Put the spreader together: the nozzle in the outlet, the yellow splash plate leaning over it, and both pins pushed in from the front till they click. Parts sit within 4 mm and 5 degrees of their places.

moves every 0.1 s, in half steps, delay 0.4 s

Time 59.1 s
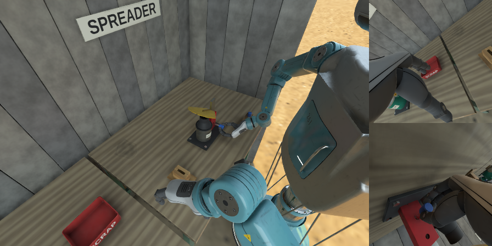C544 R547681431424517563452551428014t516532624i524561625m506560625e625616466 L497615295500600500593500462096t515512623i521394624m504394625e559600235

hold
hold
hold
R502502498
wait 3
R492498506t501523491i498488496m499488494
R486498510t501525491
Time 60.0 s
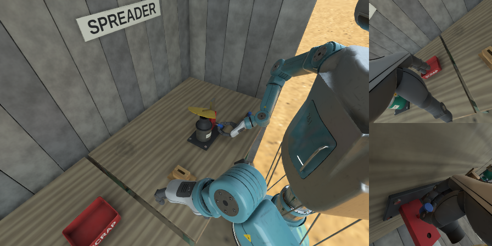C544 R547681431424517563452551428014t515532624i524561625m506560625e625616466 L497615295500600500593500462096t515512623i521394624m504394625e559600235

R482498512t502526490i497487496m499487494
R482500512
R482498516
R480498518i498487495
R478498520
R472496522
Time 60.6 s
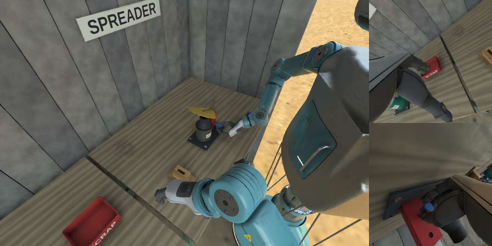C544 R544681432424518563452551428013t515532624i524561625m506560625e624615466 L497615295500600500593500462096t515512623i521394624m504394625e559600235

R470496525
R474498522
R480498518
hold
R488498512
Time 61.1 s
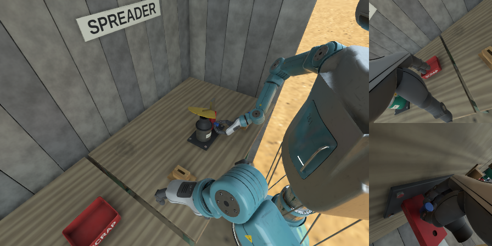C544 R541681435424518562453551428013t515533624i524561625m505560625e623615467 L498615295500600500593500462096t515512623i521394624m504394625e560600235

R494498506
hold
R494500506
hold
hold
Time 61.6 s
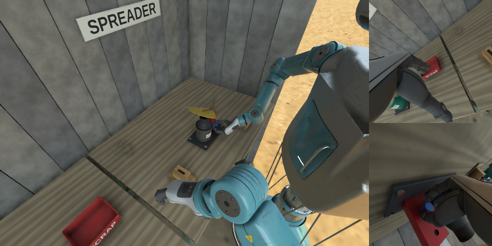C544 R540681436424518562453551428013t515533624i524561625m505560625e623614467 L497615295500600500593500462096t515512623i521394624m504394625e559600235

R496498504t502519493i498490497m500490496
Rt501507498i499497499m500497499
R498500504t500499500i500501500m500501500e494496502
R502500500t500499500i500501500
R516498490t500498500i500501500m500502500
R534498477498498498500t500498500i500502500m500502500
R546490473496496490500t500494500i500505500m500506500
R546482477492496482500t500491500i499509499m500511499
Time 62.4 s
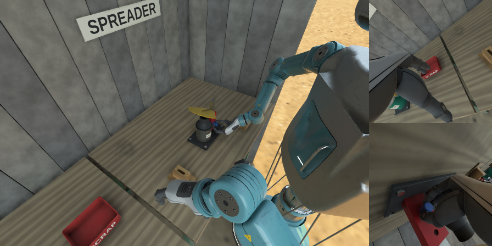C544 R540681436424518563452551428016t516531624i525563625m505561625e622614467 L497615295500600500593500462096t515512623i521394624m504394625e559600235

R530482493490496472500i499507500m501508500
R516486506487494466500
R510488510485492464500
R512490510485492464500
R512490512485492464500
